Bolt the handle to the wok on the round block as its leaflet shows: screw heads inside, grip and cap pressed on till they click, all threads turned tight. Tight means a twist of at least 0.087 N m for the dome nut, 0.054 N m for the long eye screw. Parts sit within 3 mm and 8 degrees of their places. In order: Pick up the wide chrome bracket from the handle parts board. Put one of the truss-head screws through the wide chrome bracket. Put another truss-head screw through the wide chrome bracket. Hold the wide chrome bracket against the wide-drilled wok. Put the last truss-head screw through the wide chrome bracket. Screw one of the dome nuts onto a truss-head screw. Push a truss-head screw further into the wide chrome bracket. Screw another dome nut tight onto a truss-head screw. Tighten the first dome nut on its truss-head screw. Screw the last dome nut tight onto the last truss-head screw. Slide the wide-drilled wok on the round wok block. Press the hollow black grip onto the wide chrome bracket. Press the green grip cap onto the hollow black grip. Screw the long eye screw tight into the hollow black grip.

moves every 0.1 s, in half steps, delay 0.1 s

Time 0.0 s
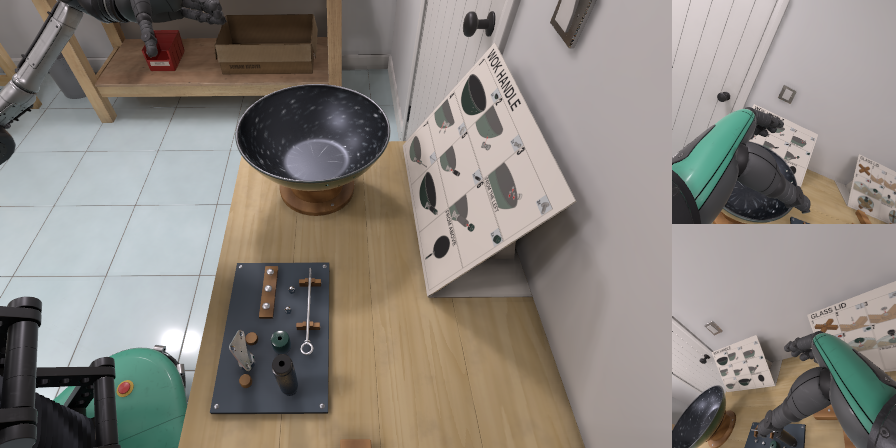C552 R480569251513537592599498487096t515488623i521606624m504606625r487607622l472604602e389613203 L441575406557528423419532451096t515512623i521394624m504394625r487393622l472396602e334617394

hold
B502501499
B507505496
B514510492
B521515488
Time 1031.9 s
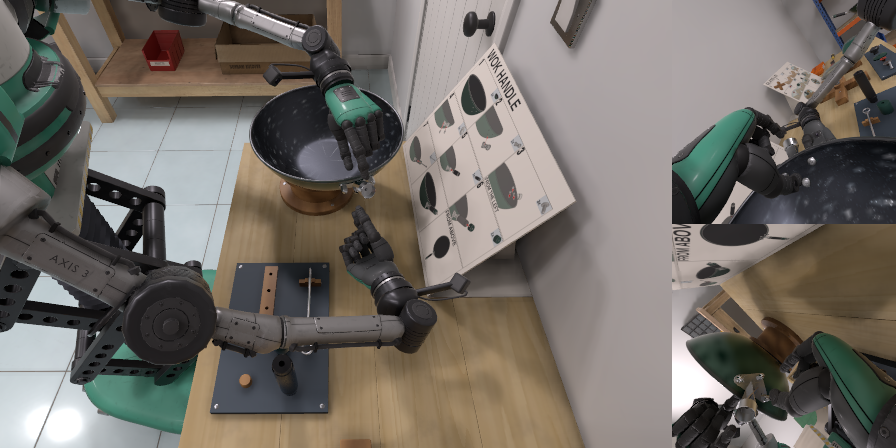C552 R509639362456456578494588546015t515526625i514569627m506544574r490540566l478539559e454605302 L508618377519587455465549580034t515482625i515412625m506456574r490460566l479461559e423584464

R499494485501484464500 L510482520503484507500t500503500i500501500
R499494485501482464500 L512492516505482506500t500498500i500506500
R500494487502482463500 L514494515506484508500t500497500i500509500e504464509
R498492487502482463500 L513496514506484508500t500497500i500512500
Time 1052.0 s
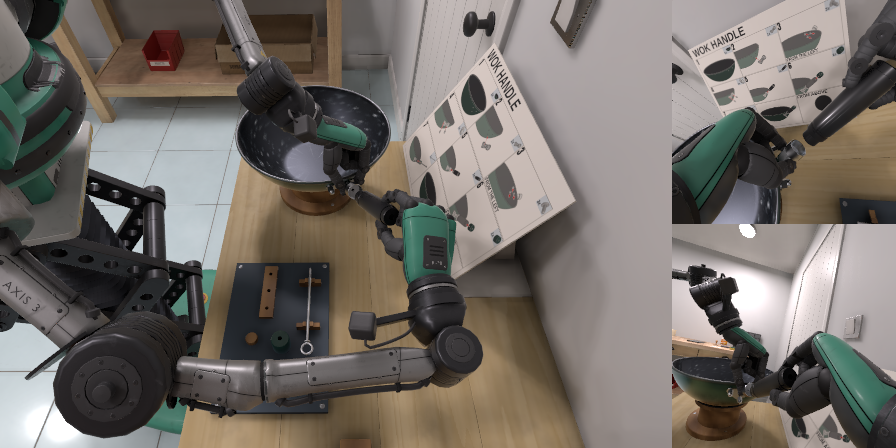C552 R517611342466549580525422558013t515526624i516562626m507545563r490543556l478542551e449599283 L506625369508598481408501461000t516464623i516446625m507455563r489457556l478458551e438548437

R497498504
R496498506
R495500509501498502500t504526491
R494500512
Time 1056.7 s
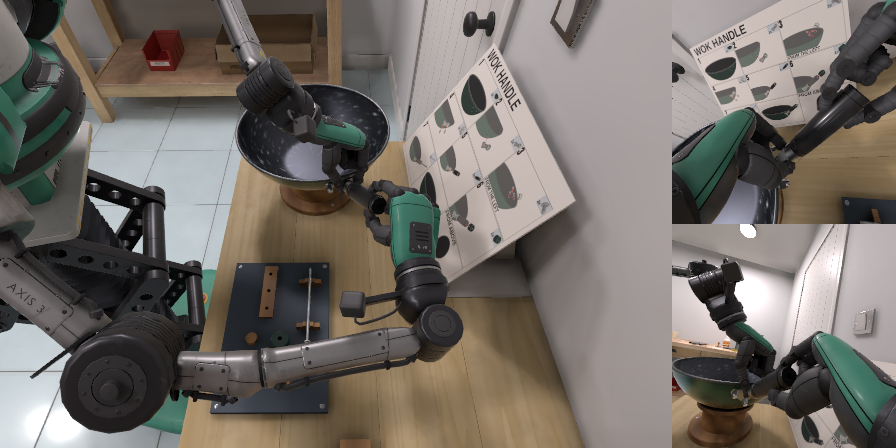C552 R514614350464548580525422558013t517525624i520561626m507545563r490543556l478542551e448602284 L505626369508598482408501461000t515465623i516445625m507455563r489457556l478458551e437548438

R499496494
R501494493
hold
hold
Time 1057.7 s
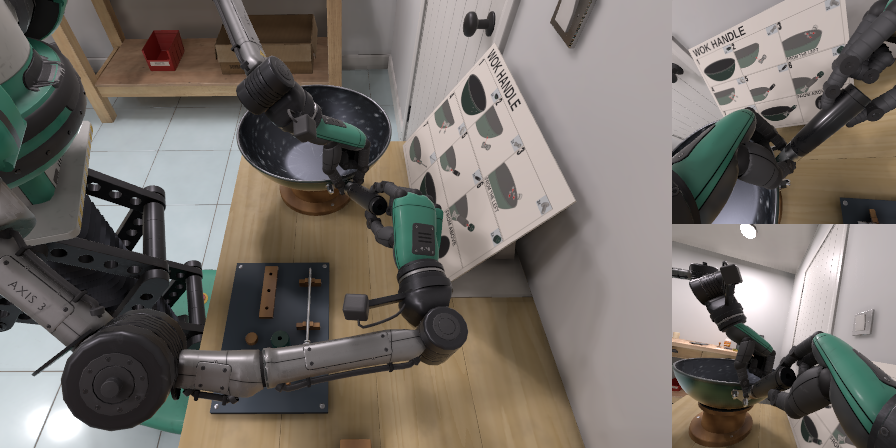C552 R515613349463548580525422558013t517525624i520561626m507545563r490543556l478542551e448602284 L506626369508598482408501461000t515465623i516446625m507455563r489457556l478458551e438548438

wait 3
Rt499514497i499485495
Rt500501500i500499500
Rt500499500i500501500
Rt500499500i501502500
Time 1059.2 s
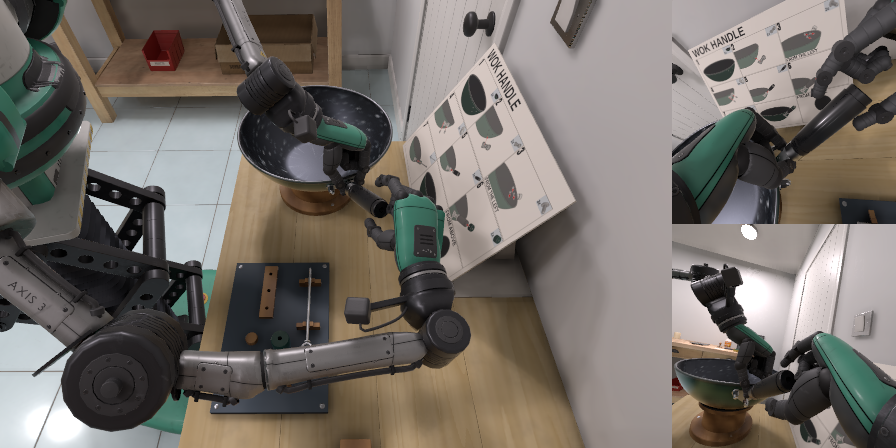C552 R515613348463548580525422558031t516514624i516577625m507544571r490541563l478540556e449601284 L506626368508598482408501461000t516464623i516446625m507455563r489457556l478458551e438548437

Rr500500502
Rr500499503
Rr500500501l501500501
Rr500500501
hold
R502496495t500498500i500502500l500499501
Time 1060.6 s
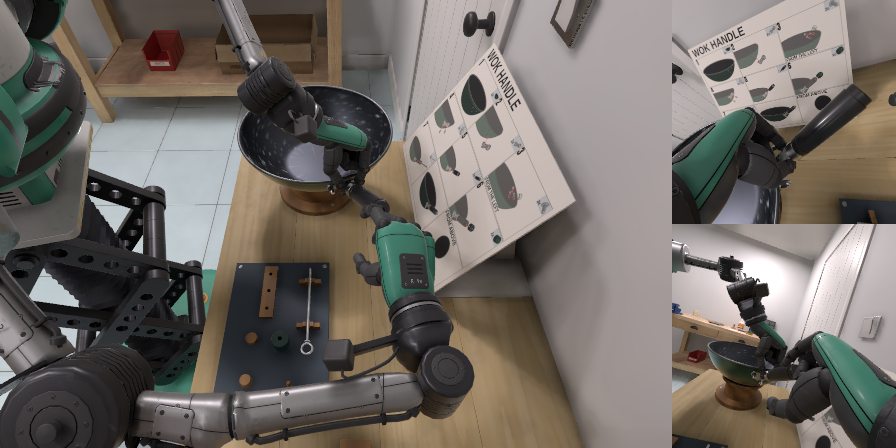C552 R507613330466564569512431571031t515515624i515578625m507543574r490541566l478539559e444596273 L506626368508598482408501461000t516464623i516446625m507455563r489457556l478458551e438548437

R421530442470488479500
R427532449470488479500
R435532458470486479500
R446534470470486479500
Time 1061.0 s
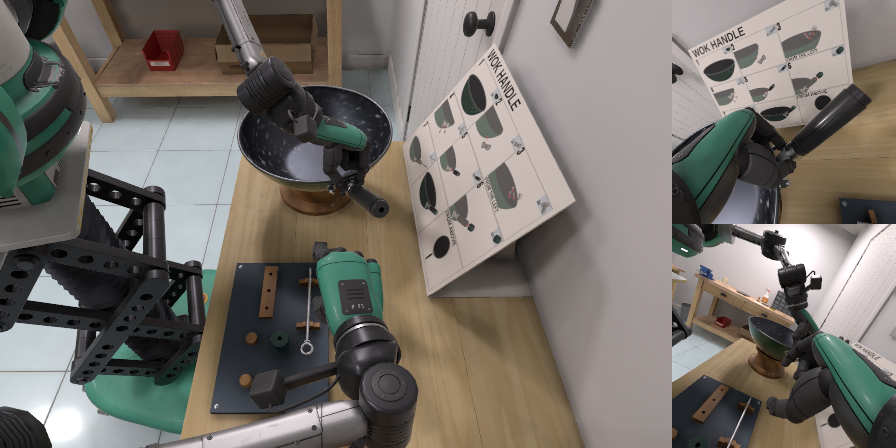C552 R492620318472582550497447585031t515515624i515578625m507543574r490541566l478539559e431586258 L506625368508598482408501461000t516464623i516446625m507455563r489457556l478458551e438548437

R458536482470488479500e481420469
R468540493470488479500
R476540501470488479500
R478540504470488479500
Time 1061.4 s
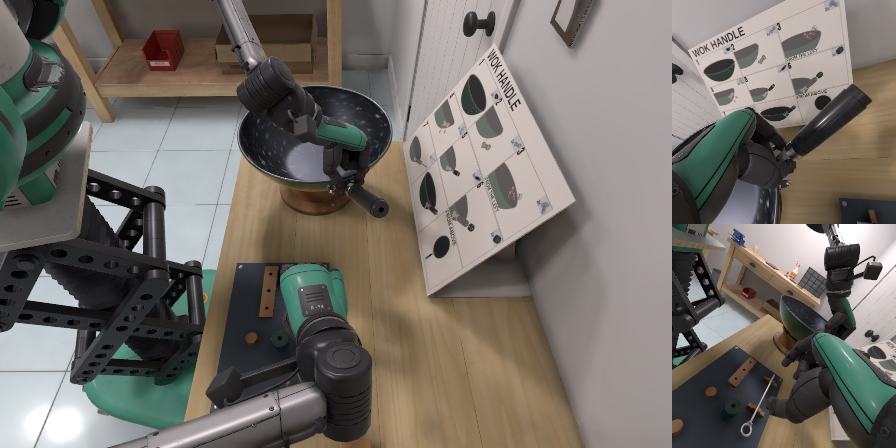C552 R484629314482594529482468593031t515515624i515578625m507543574r490541566l478539559e426571251 L506625368508598481408501461000t516464623i516446625m507455563r489457556l478458551e438548437

R480540505470488479500
R478544506470488479500
R477552507472488478500
R476556505479492484500
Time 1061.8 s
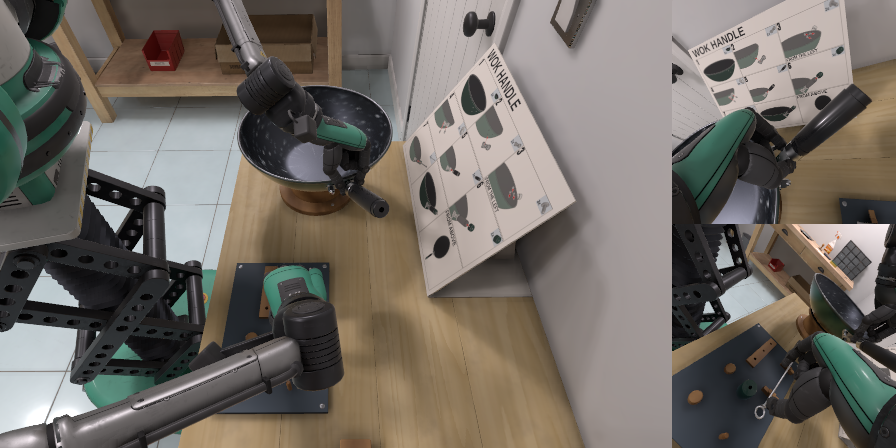C552 R479640314496600505469495595031t515515624i515578625m507543574r490541566l478539559e427559251 L506625368508598482408501461000t516464623i516446625m507455563r489457556l478458551e438548437

R477554502489496492500
R483540502
R491520500
R498504501
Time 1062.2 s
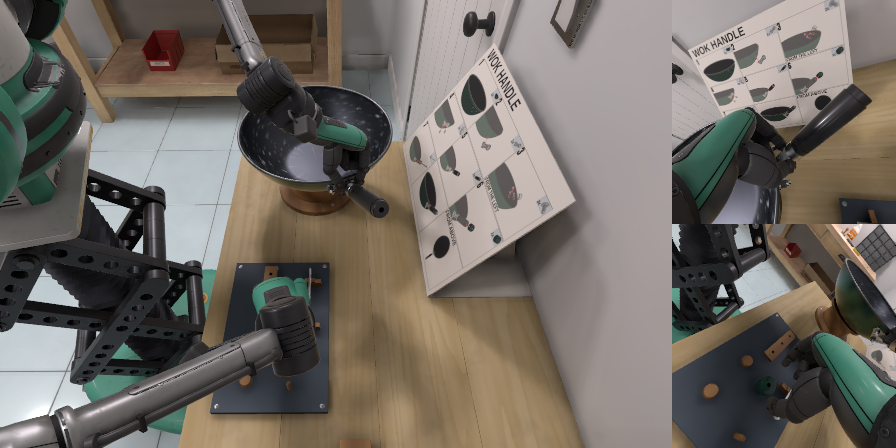C552 R476648314500600500467500595031t515515624i515578625m507543574r490541566l478539559e427562251 L506626368508598482408501461000t516464623i516446625m507455563r489457556l478458551e438548437

hold
hold
R502520499t500502500i500499500
R501538497t500508499i500493499m500500499r500500499l501500499
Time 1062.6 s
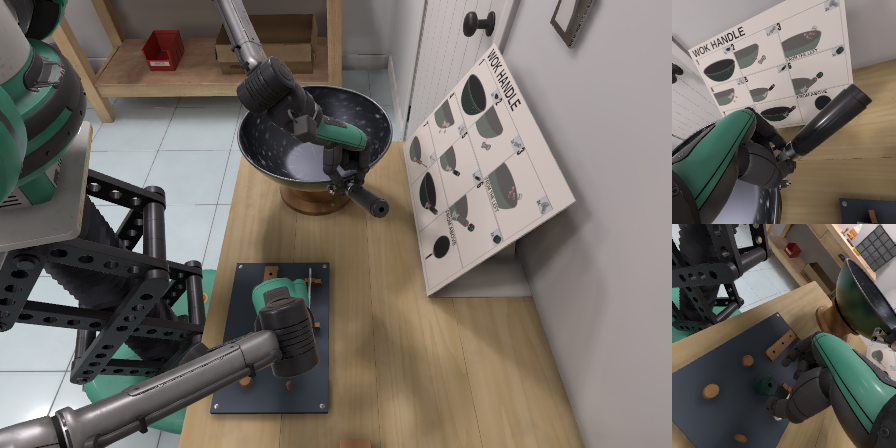C552 R476648314500600500467500595031t515515624i515578625m507543574r490541566l478539559e427562251 L506625368508598482408501461000t516464623i516446625m507455563r489457556l478458551e438548437

R499542498t500502500i500498500m500500501r500499500l501500500
R500534500t500505500i500495500m499500500
R501524502t500498500i500501500m500500501
R499516503t500499500
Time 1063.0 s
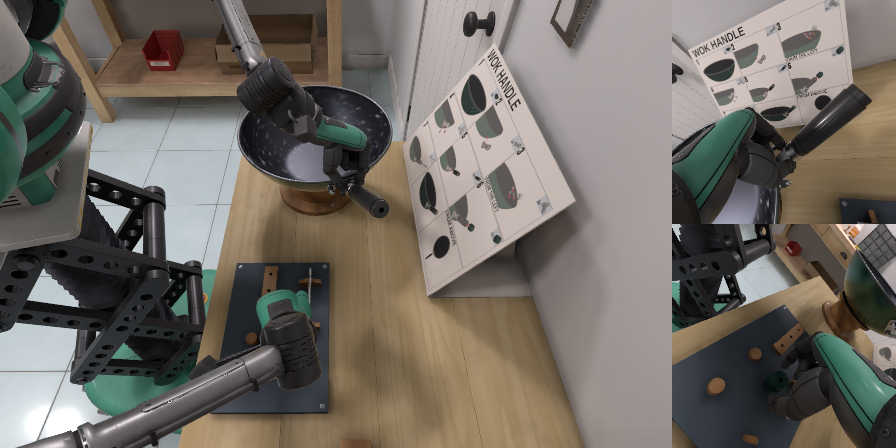C552 R476657314500600500467500595024t515520624i515574625m506543574r490540566l479539559e424574251 L506626368508598482408501461000t516464623i516446625m507455563r489457556l478458551e438548437

R498508501
hold
R500500500
hold
Rt500502500i500499500
Rt500504500i500496500
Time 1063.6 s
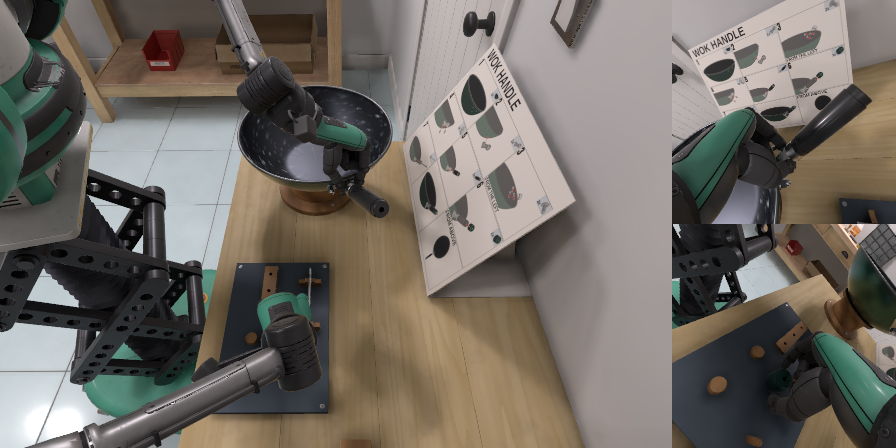C552 R476658314500600500467500595026t515519624i515575625m507543574r490540566l479539559e424577252 L506625368508598482408501461000t516464623i516446625m507455563r489457556l478458551e438548437

hold
Rt500504500i500496500
Rt500503500i500497500
Rt500503500i500497500
Rt500503500i500497500
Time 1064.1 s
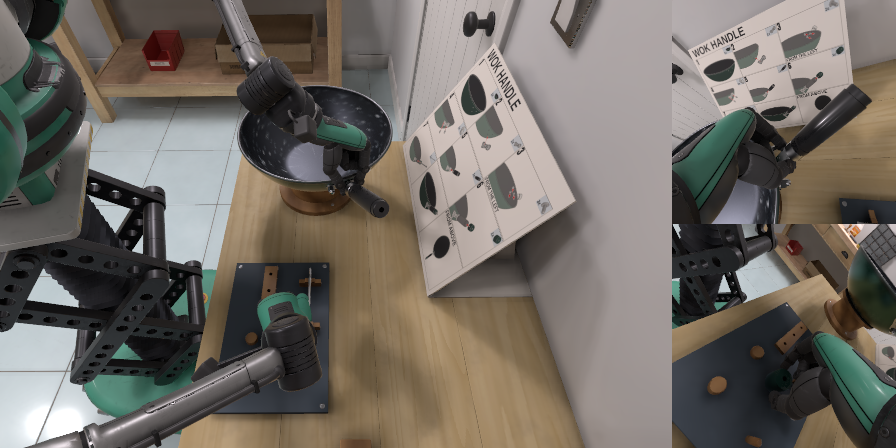C552 R476658314500600500467500595018t515524624i515570625m507543574r490540566l479539559e424577252 L506625368508598482408501461000t516464623i516446625m507455563r489457556l478458551e438548437

Rt500503500i500497500
Rt500504500i500496500
Rt500505499i500495499m500500499r500501499
Rt501510498i501490498m500500497r500500497l500500498
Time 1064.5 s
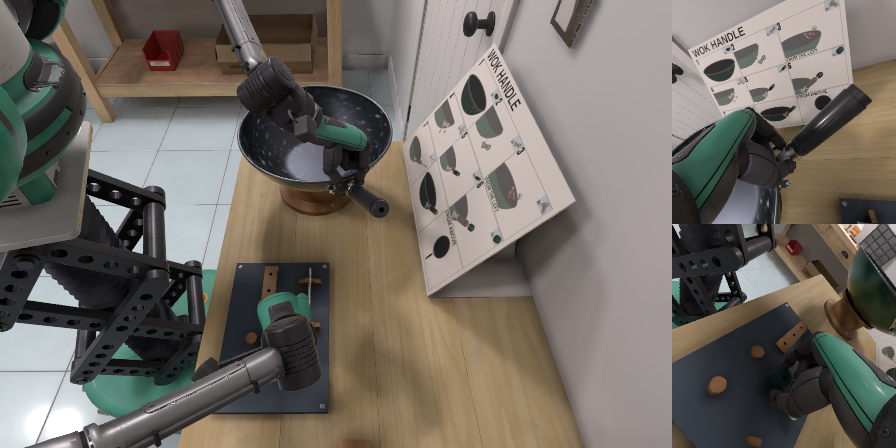C552 R476658314500600500467500595015t515526624i515568625m507543574r490540566l479539559e424577251 L506625368508598482408501461000t516464623i516446625m507455563r489457556l478458551e438548437

Rt501513496i502487496
Rm500500497r500500497l501500497
Rt501515496i502485496m500500497r500500497l501501497
Rm500500497r500500497
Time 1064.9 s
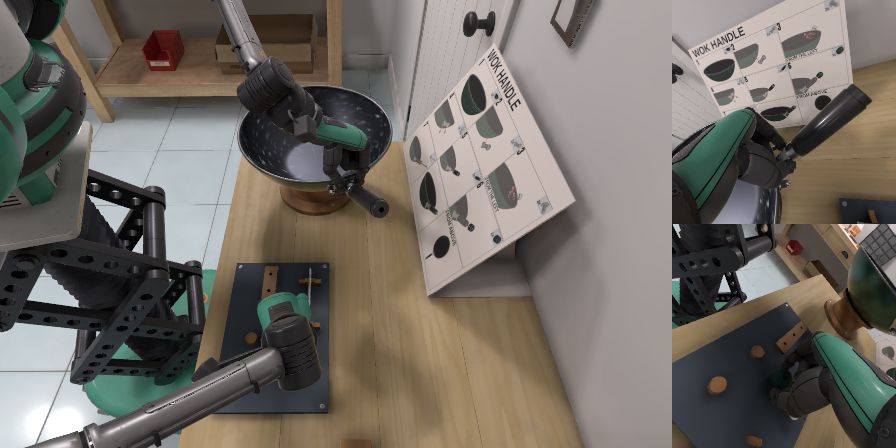C552 R476658314500600500467500595013t515527624i516567625m507544571r490540563l479539557e424577251 L506625368508598482408501461000t516464623i516446625m507455563r489457556l478458551e438548437

Rm500500497r500500497l500500498 Lt504465481i506530483
Rt500508498i501491498m500500497r500500497l500500498
R500498500i501492498m500500497l500500498
R500492500m500500497r500501497l500501498
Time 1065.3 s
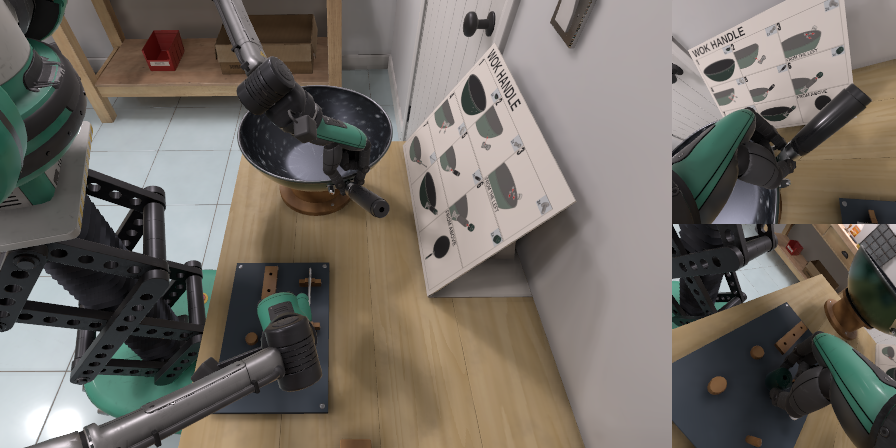C552 R476658314500600500467500595013t515527624i515567625m507544567r490540559l479540554e424577251 L506625369508598482408501461000t516464623i517445625m507455563r489457556l478458551e438548437

R500486500m500500497l500501498
R500476500
R504462498
R515434499m500501499r500501499l500501499
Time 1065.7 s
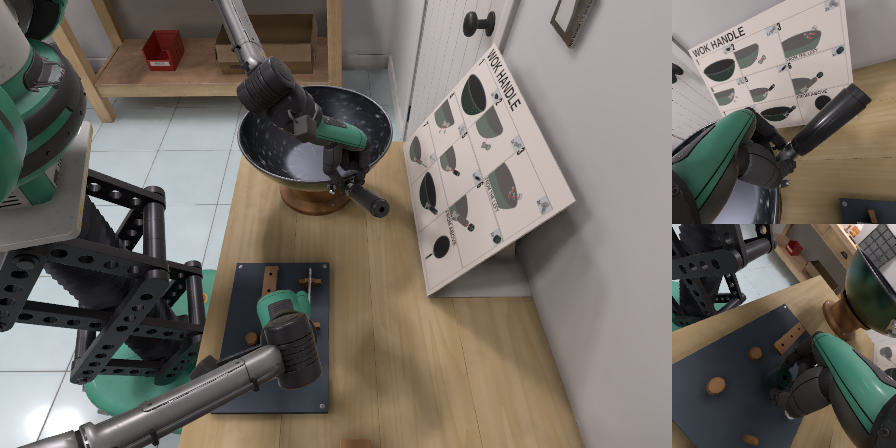C552 R476655314500600500468500595014t515527624i515567625m507544564r490541557l478541551e425571251 L506625369508598482408501461000t516464623i517445625m507455563r489457556l478458551e438548437

R529408501503502501500
R543402506510504506500
R550410512519508513500t500510498i501489497r499502499
R553432512527512518500t501512498i502487497
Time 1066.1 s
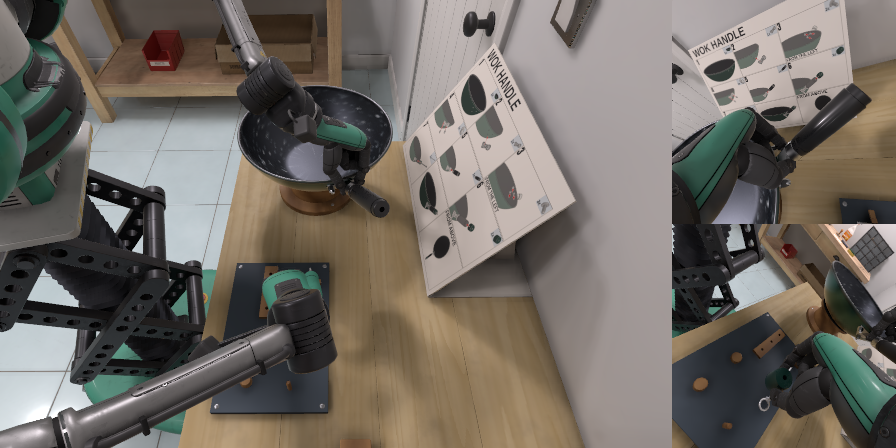C552 R482639314499600502469497595014t515527624i515567625m507545563r490541556l478542551e426566251 L506625369509598481408501461000t516464623i517445625m507455563r489457556l478458551e438548437

R552448515528512522500t501514497i502485496
R549460519531510523500t501517495i502484495
R548462521531510523500t501519494i502482494
R547462520530512521500i503481494
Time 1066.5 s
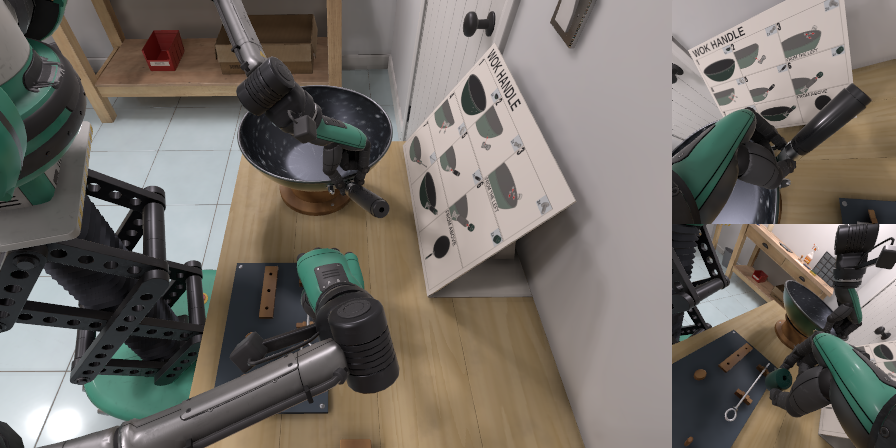C552 R492627318486596523479475594014t515527624i515566625m507545563r490543556l478542551e430584257 L506626368508598482408501461000t516464623i517445625m507455563r489457556l478458551e438548437

R548462517530512521500 L498498501
R548462517530512521500
R546464518530512521500
R546464518530514521500
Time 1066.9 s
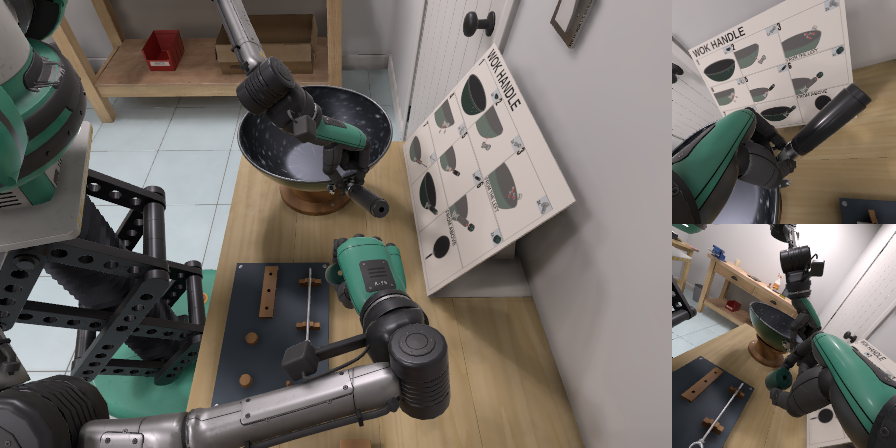C552 R503618323473584547494450586013t515528624i515566625m507545563r489543556l478542551e441593268 L506626368509598482408501461000t516464623i517445625m507455563r489457556l478458551e438548437

R546464518530514521500t501517495i502483495
R547464520532514520500t501519494i503481494
R547464520529512519500
R547464520529512519500
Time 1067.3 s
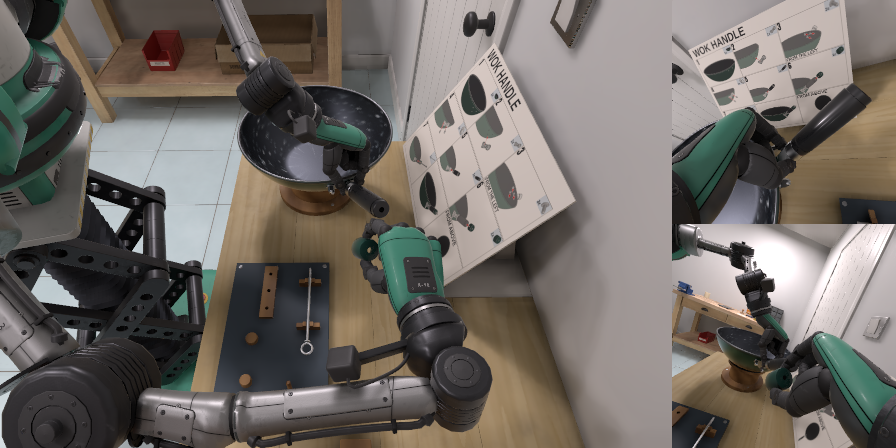C552 R513610327468567567511432573013t515528624i515566625m507545563r489543556l478542551e448596278 L506626369509598482408501461000t516464623i517445625m507455563r489457556l478458551e438548437

R542468522529512519500
R523486529522510514500
R506502535513506509500e495514509
R495510531t500512497i501487496e489512501
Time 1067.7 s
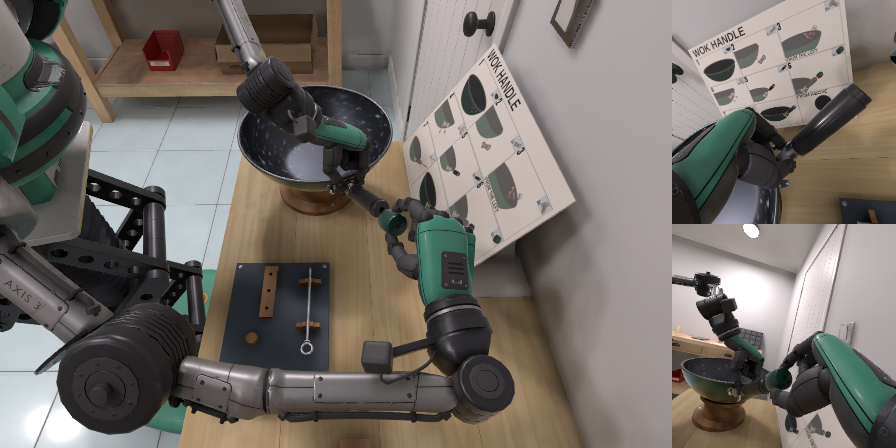C552 R520605333466550580524423559013t515528624i516567625m507545563r489543556l478542551e451598284 L506626369508598482408501461000t516464623i517445625m507455563r489457556l478458551e438548437

R492510524t500507498i500492498
R494506514
hold
hold
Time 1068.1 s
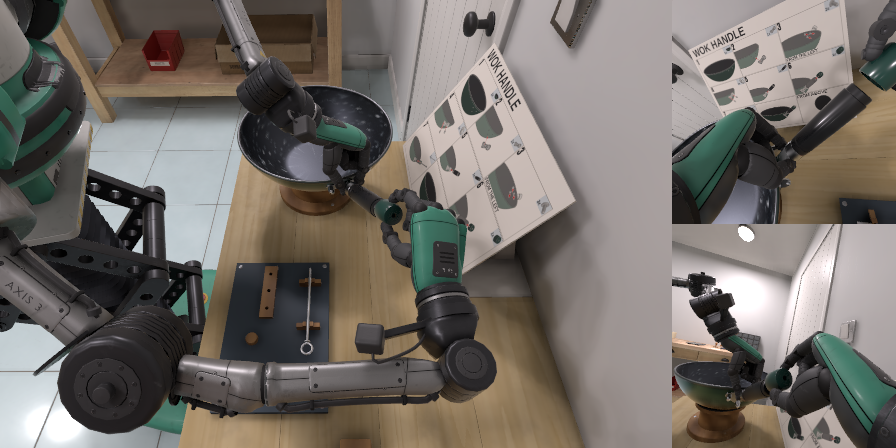C552 R519606337466548581525422558014t515527624i515567625m507545563r489543556l478542551e450599284 L506625369509598482408501461000t516464623i517445625m507455563r489457556l478458551e438548437

hold
R496502506
R494506510
hold
R497502504
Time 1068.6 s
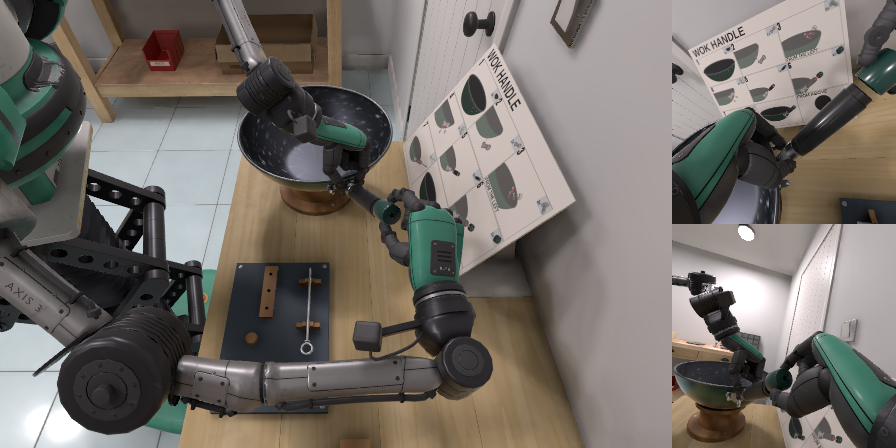C552 R518607338466548581525422558014t515527624i515567625m507545563r489543556l478542551e449600284 L506626369508598482408501461000t516464623i517445625m507455563r489457556l478458551e438548437

hold
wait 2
R499500503
R498502505
R497502508
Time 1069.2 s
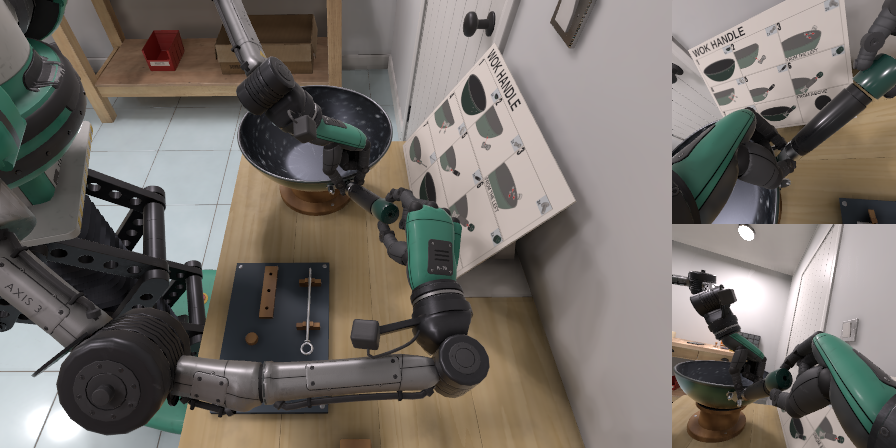C552 R518608339466548581525422557014t515527624i515567625m507545563r489543556l478542551e449600284 L506626369508598482408501461000t516464623i517445625m507455563r489457556l478458551e438548437

R497502508498500501500
hold
hold
hold
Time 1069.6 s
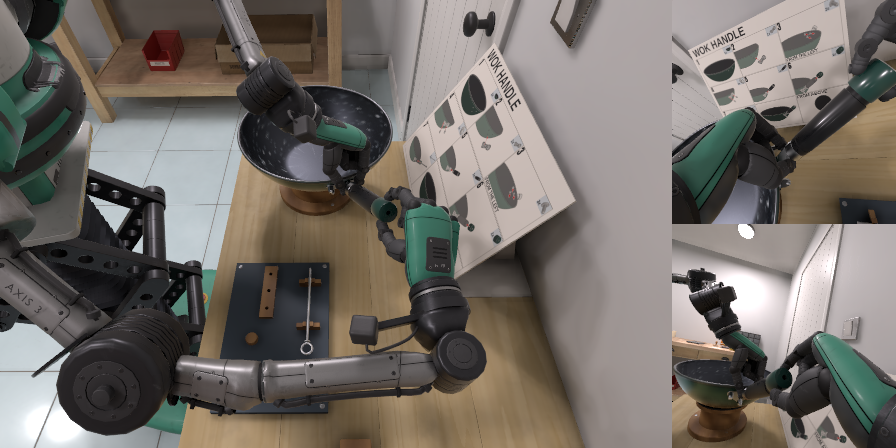C552 R517608340466549580526423558014t515527624i515567625m507545563r489543556l478542551e449601284 L506626369508598482408501461000t516464623i517445625m507455563r489457556l478458551e438548437

hold
hold
R497500504
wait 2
Rt500511498i502490498
Rt500509498i502492498
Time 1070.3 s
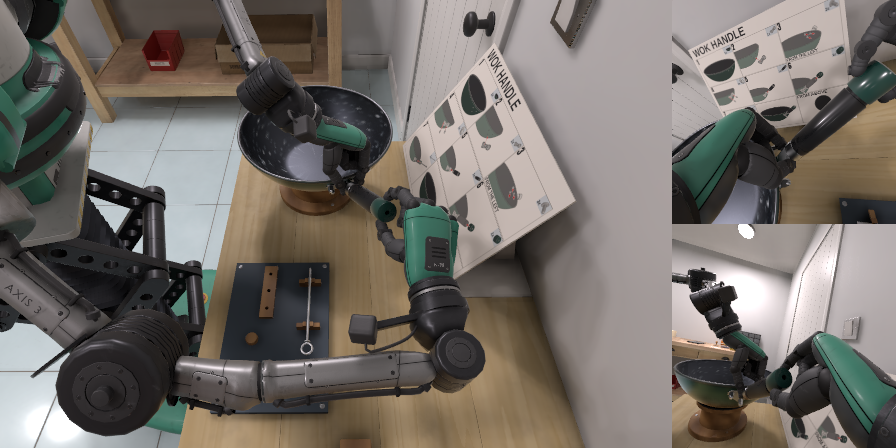C552 R517608340466549580526423558014t515527624i515567625m507545563r489543556l478542551e449601284 L506625369508598482408501461000t516464623i517445625m507455563r489457556l478458551e438548437

Ri502491498
Rt500512497i501488497
Rt500510498i501491498
hold
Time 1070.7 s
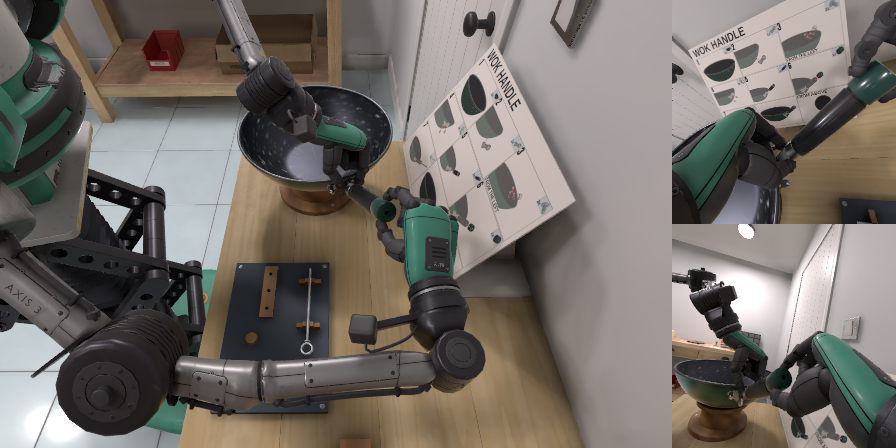C552 R517608340466549580526423558014t515527624i516566625m507545563r489543556l478542551e449601284 L506625369508598482408501461000t516464623i517445625m507455563r489457556l478458551e438548438

hold
R500500504
R497502508
R495502509t501511497i501490497
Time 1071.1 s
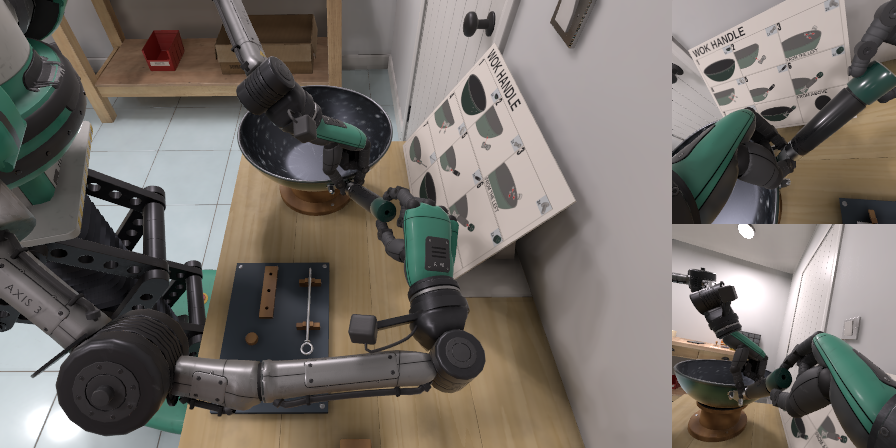C552 R517609340466549580526423558014t514527624i516566625m507545563r489543556l478542551e449601284 L506625369509598482408501461000t516464623i517445625m507455563r489457556l478458551e438548438

R495502509t502514497i501488497
R495504509t503517496i502486496
R495504509t503519495i502485495
R496504511t503521494i502483494
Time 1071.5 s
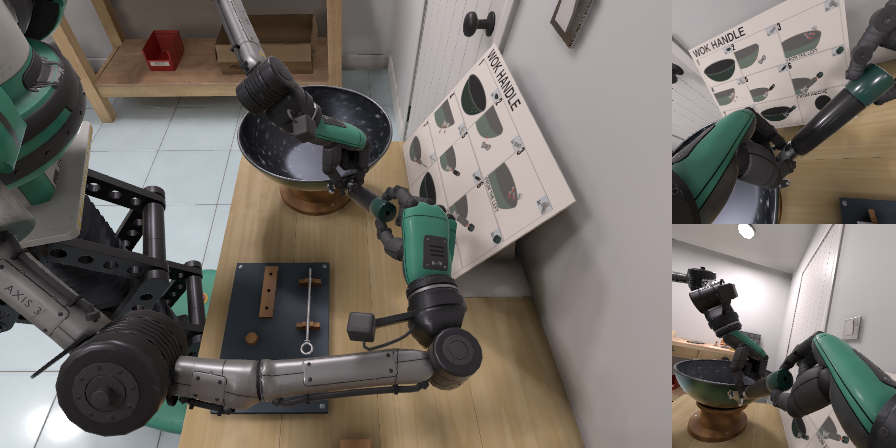C552 R517609341466549580526423558014t514526624i515565625m507545563r489543556l478542551e448601284 L506625368508598482408501461000t516464623i517445625m507455563r489457556l478458551e438548438

Rt504523493i503481494
R495504513t504524493i503481494
hold
Rt504523493
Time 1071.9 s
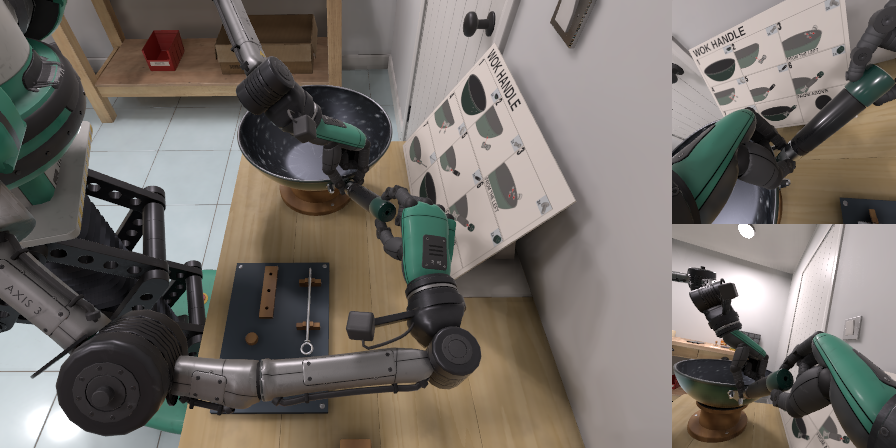C552 R517609341466549580526423558013t514527624i516565625m507545563r489543556l478542551e448602284 L506625369508598482408501461000t516464623i516445625m507455563r489457556l478458551e437548438

R494504512
hold
R494506512
hold
R495504513
R495504513
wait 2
R500498500
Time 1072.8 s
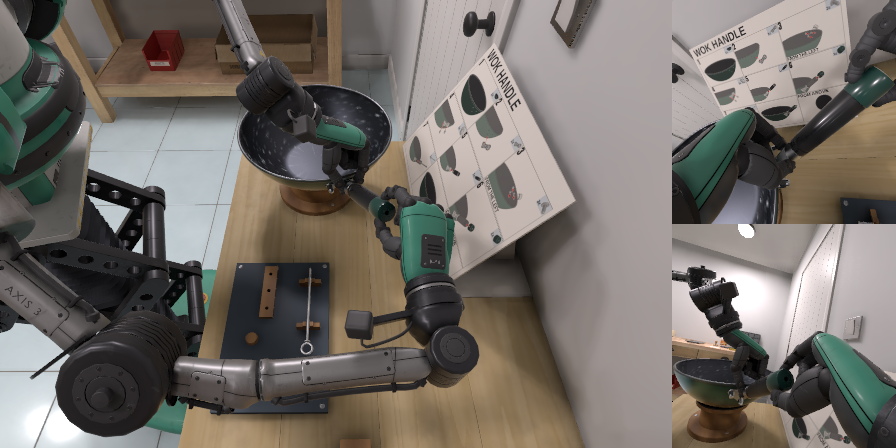C552 R517609342466549580526423558013t514527624i515565625m507545563r489543556l478542551e448602284 L506626369508598482408501461000t515464623i516445625m507455563r489457556l478458551e437548438

R505492491
R505492491
hold
hold
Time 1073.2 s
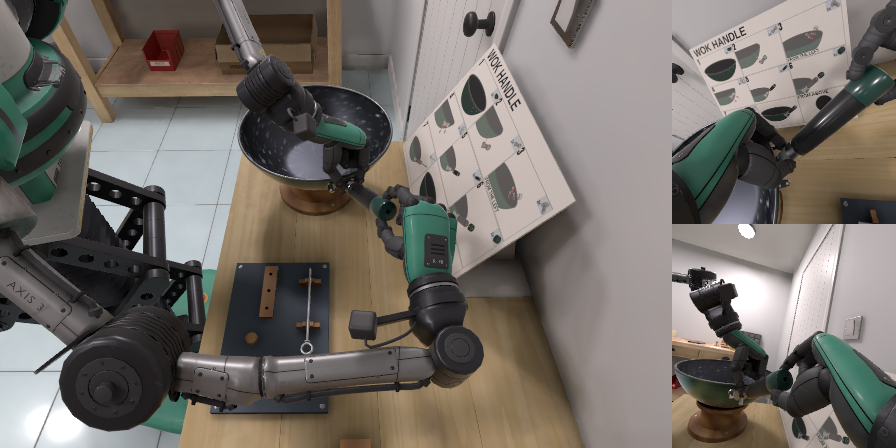C552 R517609341465549580525423558013t514527624i515565625m507545563r489543556l478542551e449601284 L506625369509598481408501461000t516464623i517445625m507455563r489457556l478458551e437548438

R499500498
hold
R500498500
hold
R500500500t505523492
hold
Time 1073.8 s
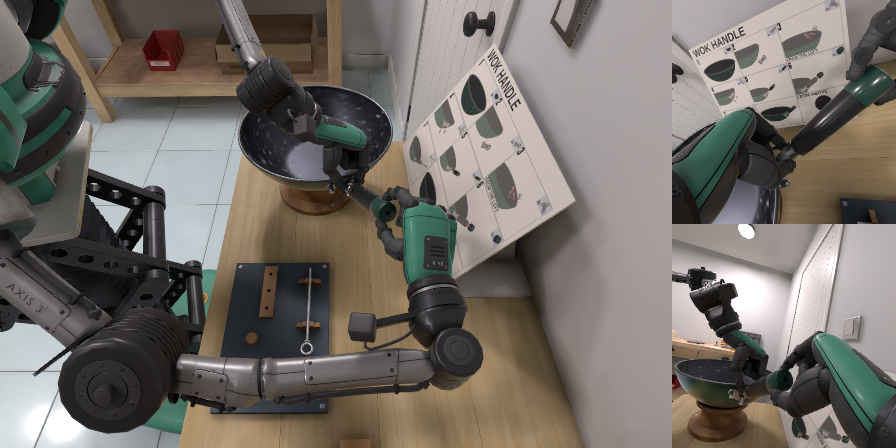C552 R517609341466549580525423558013t514527624i515565625m507545563r489543556l478542551e449601284 L506625369508598482408501461000t516464623i517445625m507455563r489457556l478458551e438548438

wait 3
Rt502512497i501490497
Rt500500501i500499500
Rt500499500i500501500
Rt500499500i500502500
R498498501t500499499i500503500
Rt500499499i500503500
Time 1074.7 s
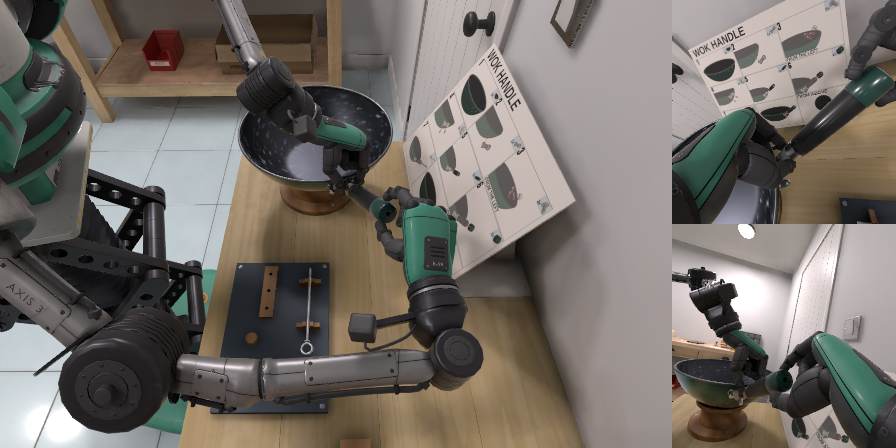C552 R517609341466549580525423558018t514524624i515568625m507545563r489543556l478542551e449601284 L506626369508598482408501461000t516464623i517445625m507455563r489457556l478458551e438548437

Rt501493499i500508500m500499504r500499504l500499503
Rt501492500m500498507
Rt501494500m500498507r500498507l501498506
Rt500498500i500502500m499500506r500500504l501499504
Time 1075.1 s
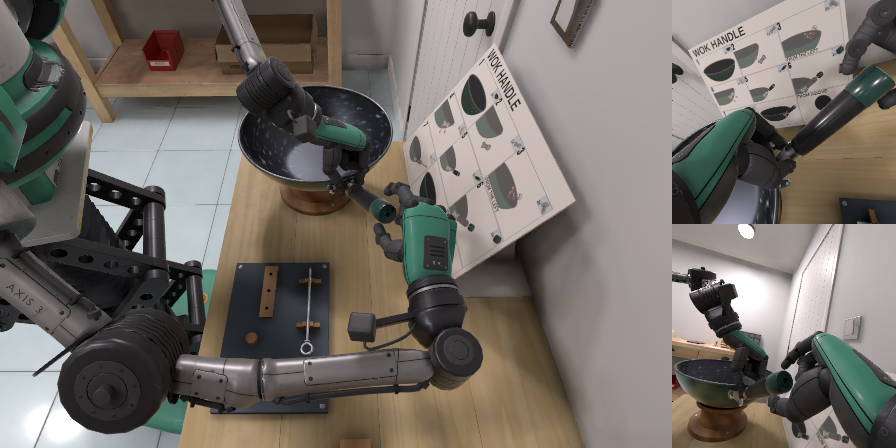C552 R517609341466549580526423558027t515517624i515575625m507543568r490542559l478541553e448601284 L506626369508598482408501461000t516464623i517445625m507455563r489457556l478458551e438548437

Rt500501500m499501505r500501503l500500503
Rr500500502l500500502
Ri500501500r500500502
hold
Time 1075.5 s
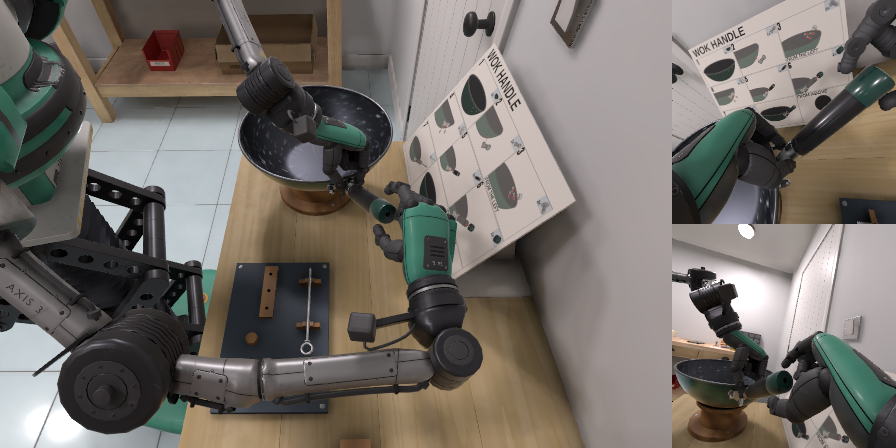C552 R517609341466549580526423558028t515517624i515576625m506543574r490541564l478540558e448601284 L506626369509598482408501461000t516464623i517445625m507455563r489457556l478458551e438548437

Rr500499501l501500501
R504494494t500501500i500499500r500499502l501499501
R508484480t501508499i501492499m500500499r500499500l501500500
R510480464497502499500t500501500i500499500m501500500r500499501l500500501
R507482450494508501500t501508499i501492499m500500499r500500499l500500499
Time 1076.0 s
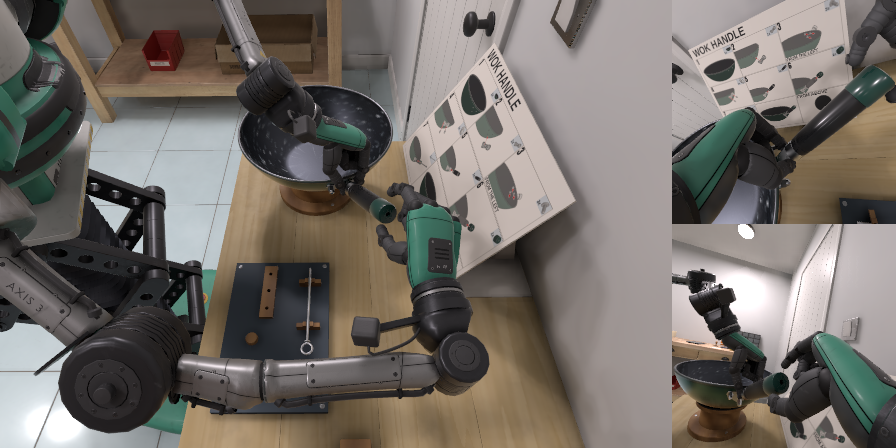C552 R518607338466549580526423558022t515521623i516573625m506543573r490541565l479539559e449600284 L506626369509598482408501461000t516464623i517445625m507455563r489457556l478458551e438548437

R499494447487516504500t499498501i499502501m500500501r500500501l500500501
R486510453481524507500t500498501
R476520460477528509500
R471522463477530509500i500501500
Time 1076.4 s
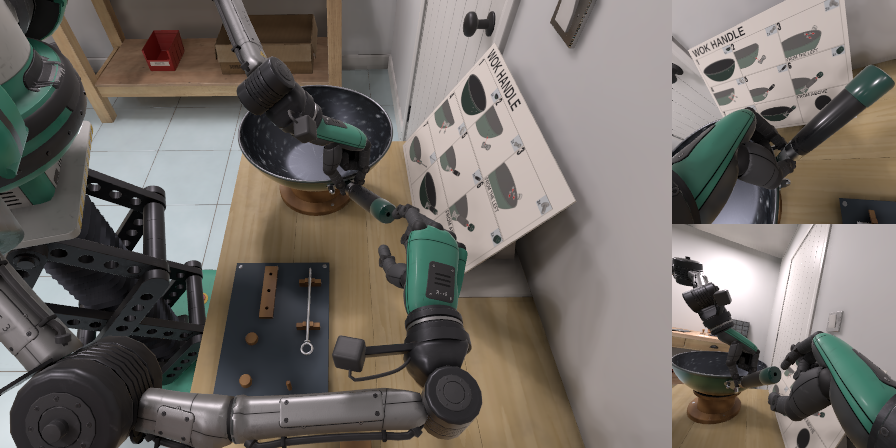C552 R517608327476558578538432563024t515520624i515574626m506543574r490540566l478539560e440599272 L506626369508598482408501461000t516464623i517445625m507455563r489457556l478458551e438548437

R472522465477530509500e427470426
R474524464476530509500
R475524466476528509500
R473526466477528509500e435474458
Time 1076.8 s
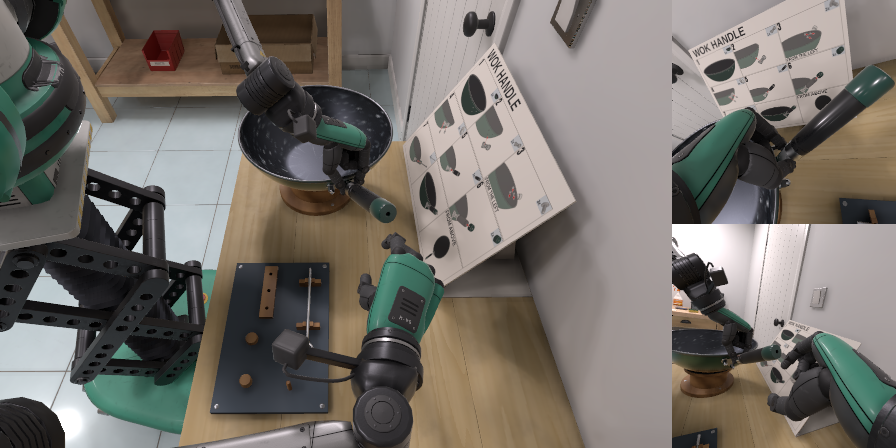C552 R513613320486568572554444563024t515520624i515574625m506543574r490540566l478539560e428593260 L506626369508598482408501461000t516464623i517445625m507455563r489457556l478458551e438548437

R474526468477528509500e436484469
R474526468476530509500
R474526473476528509500
R473528480476528509500
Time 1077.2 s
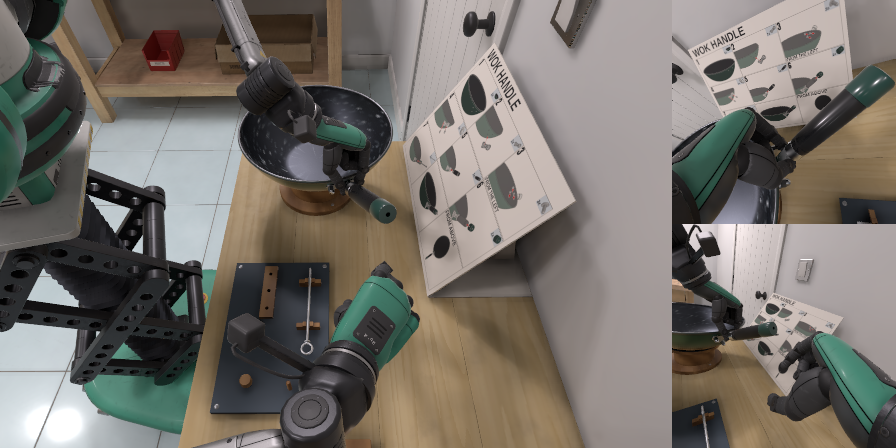C552 R508619314496579561569458559024t515520624i515574625m506543574r490540566l478539560e415588253 L506626369508598482408501461000t516464623i517445625m507455563r489457556l478458551e438548437

R473532491475528508500
R474534501475530508500
R474534510476530509500
R472536520476528509500e480472490
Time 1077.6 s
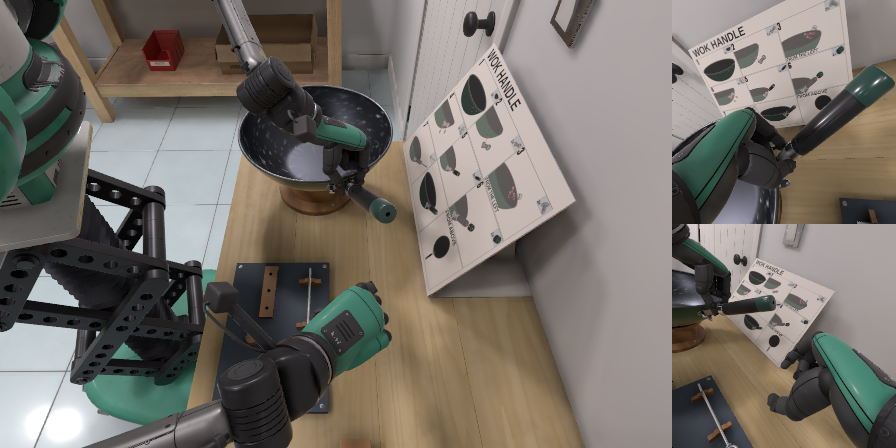C552 R502627312503589545584474547024t515520624i515574625m506543574r490540566l478539560e403582249 L506626369508598482408501461000t516464623i517445625m507455563r489457556l478458551e438548437

R470536525477528509500e488482494
R471536527477528509500e493498499
R474538528476528509500e504510503
R475536527475530508500e513512505
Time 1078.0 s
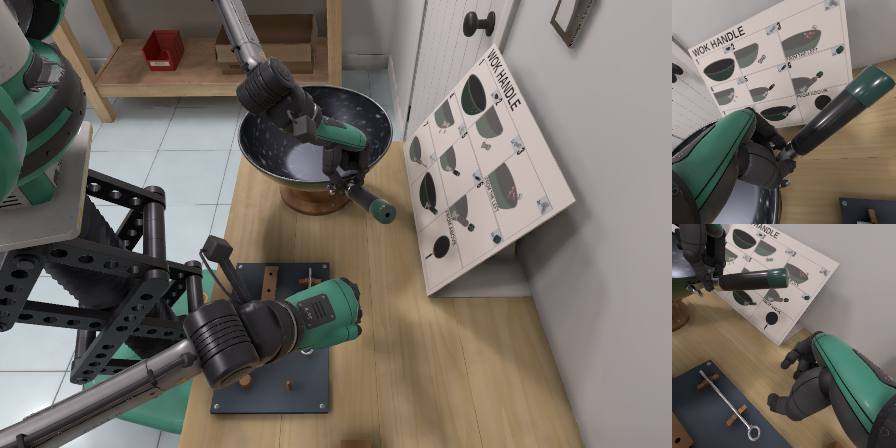C552 R497634316504595531593485535024t515520624i515574625m506543574r490540566l479539560e401580248 L506626369508598482408501461000t516464623i517445625m507455563r489457556l478458551e438548437

R475538527475530508500
R475538527477530507500
R476536529477528507500
R478534524479526508500
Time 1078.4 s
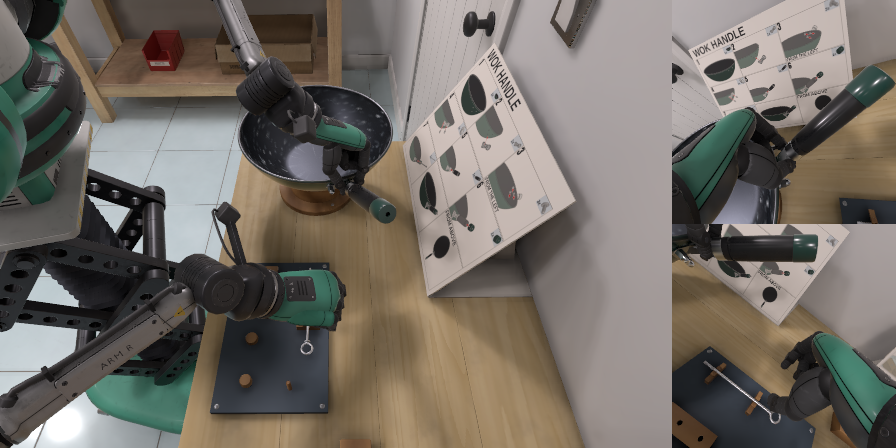C552 R491643322503599511599496514024t515520624i515574625m506543574r490540566l479539560e410581249 L506626369509598482408501461000t516464623i517445625m507455563r489457556l478458551e438548437

R482532518481524507500e560502513
R486536511487518504500e526542523
R489538510490510503500
R492528506
